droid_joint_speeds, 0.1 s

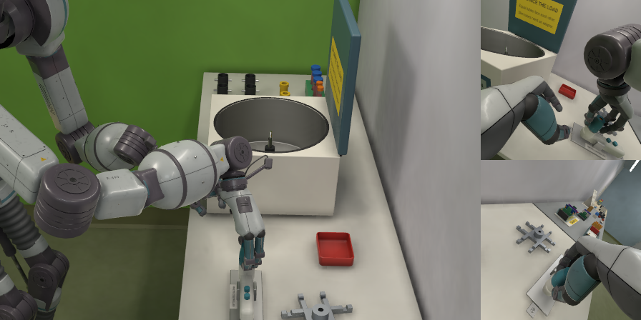R joints 88 25 -88 89 40 -102 121, 766 -90 96, 0 0 -100, 53 -85 0, 34, tips 21 26 153, 30 81 155, 6 82 154. L joints 22 13 -33 125 -25 -73 105, 634 13 147, 61 -50 -61, -63 -77 0, 21, tips 22 -29 153, 23 -87 155, 9 -54 93. Torso joints 511. Base. Camera 1110 -1410 1215, -23 82 -53, 96 29 3

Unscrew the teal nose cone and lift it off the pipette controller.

[0.13, 0.36, -0.25, 0.46, -0.24, 0.85, -1.03, 0.72, 0.005, 0.039, -0.005, 0.000, -0.029, 0.000, 0.000, 0.015, 0.001, 0.00, 0.00, 0.00, 0.00, -0.01, 0.00, 0.00, 0.82, 0.000, 0.000, 0.000, 0.000, 0.000, 0.000, 0.000, 0.000, 0.000, 0.000, 0.000, 0.000, 0.00]
